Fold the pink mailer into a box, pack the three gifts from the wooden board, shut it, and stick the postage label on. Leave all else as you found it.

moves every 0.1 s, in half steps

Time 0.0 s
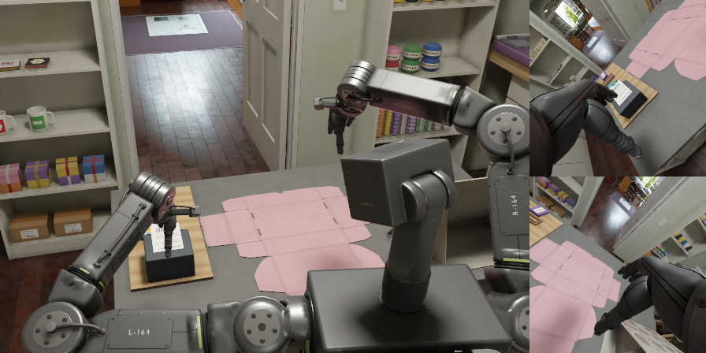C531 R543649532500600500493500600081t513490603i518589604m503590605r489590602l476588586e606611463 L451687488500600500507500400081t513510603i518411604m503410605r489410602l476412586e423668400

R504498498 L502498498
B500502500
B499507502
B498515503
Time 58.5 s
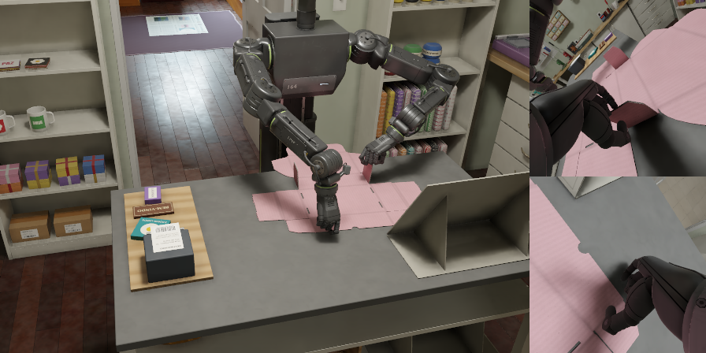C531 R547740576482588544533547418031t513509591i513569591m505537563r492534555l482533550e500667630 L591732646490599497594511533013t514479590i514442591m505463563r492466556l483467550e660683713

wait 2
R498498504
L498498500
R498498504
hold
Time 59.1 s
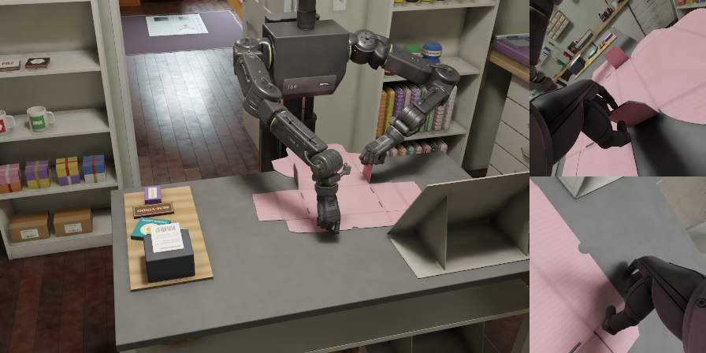C531 R547740576482588544533547418031t513509591i513569591m505537563r492534555l482533550e500667630 L591732645490599497594511533013t514479590i514442591m505463563r492466556l483467550e660683713

hold
R496500504 L498500502t500498500i500502500
R496504504 L496502502498500498500t501495500i501505500
R496506504
R496508504 Li500505500
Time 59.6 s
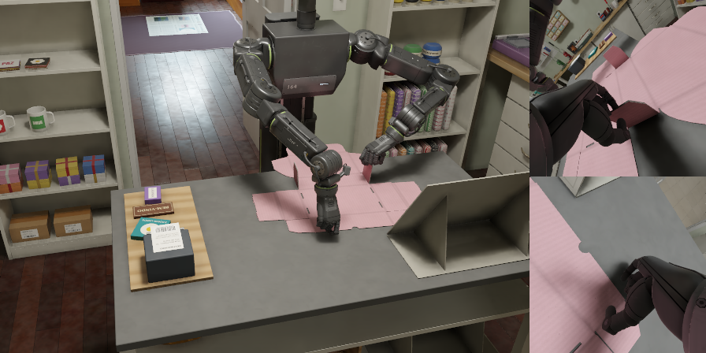C531 R547741576482588544533547418031t513509591i513569591m505537563r492534555l482533550e499667630 L591732645490599496594511533007t515475591i515447591m505464562r492466556l483467550e660683713

R496506502 Li500505500
R496506502 Lt500499500i500505500
Lt500498500i501505500
Lt500497500i500501500
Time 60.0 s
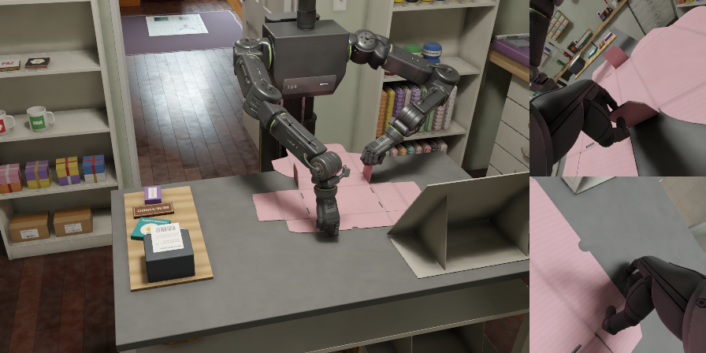C531 R547742576482588544533547418031t513509591i513569591m505537563r492534555l482533550e500668630 L591732645490599496594511533003t515473591i515451592m505464562r492466556l483467550e660683713

Li500499500
L496494500t500496500
L490470499503500494500t500496500
L480440498505500488500t500496500
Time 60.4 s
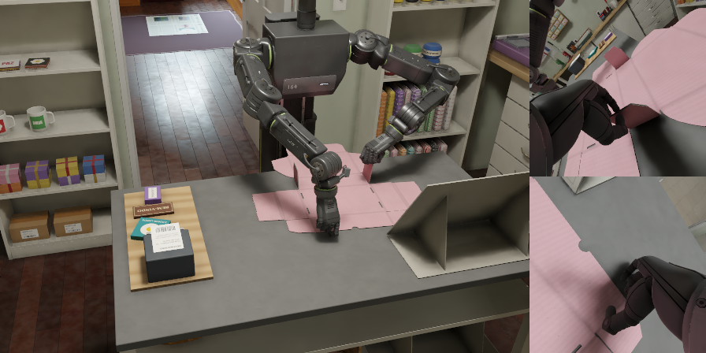C531 R547742576482588544533547418031t513509591i513569591m505537563r492534555l482533550e500668630 L590730645492600497594509533000t515469591i515450592m505463563r492466556l483467550e660683712

L476418498505500484500t500496500
R496500504 L474416498505500484500t500496500
R495500514 L480440498t500496500
R494500527 Lt500500499i500503499m500500499r500500499
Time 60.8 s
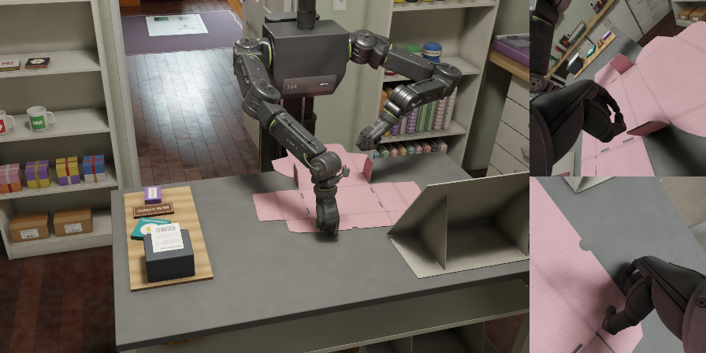C531 R547743577482588544533547418031t513509591i513569591m505537563r492534555l482533550e499668630 L587718645500600499594500533000t515464591i515450592m505463563r492466556l483467550e659679706

R491498539 L496490502t500497497i501506497m500500498r500500498l500500498
R491498543 Lt500499500i501505500m500500499r500500499l499500500
R493496533 Li500504501m500500501
L498504502i500504501r500500501l500500501
